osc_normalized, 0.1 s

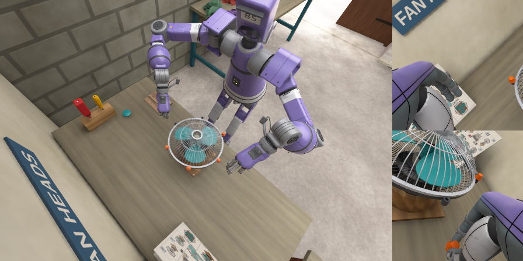R 443 -149 168, -1 1 -100, 67 74 1, 3, tips 15 33 124, 16 57 125, 7 44 64, -10 42 56. L 478 320 359, 10 -3 -99, -96 25 -10, 64, tips 15 -7 124, 24 -86 125, 7 -87 125, -10 -40 66. Base. Camera 806 340 1040, -41 -30 -86, -70 71 8

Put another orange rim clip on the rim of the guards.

[0.003, 0.083, 0.057, 0.008, 0.002, -0.110, 1.00, 0.000, 0.000, 0.000, 0.000, 0.000, 0.000, 0.000, 0.000, 0.000, 0.000, 0.000, 0.000, 0.000, 0.000, 0.000, 0.000, 0.000, 0.000, -0.35, 0.000, 0.000, 0.000, 0.000, 0.000, 0.000, 0.000, 0.000, 0.000, 0.000, 0.000, 0.000, 0.000, 0.000, 0.000]
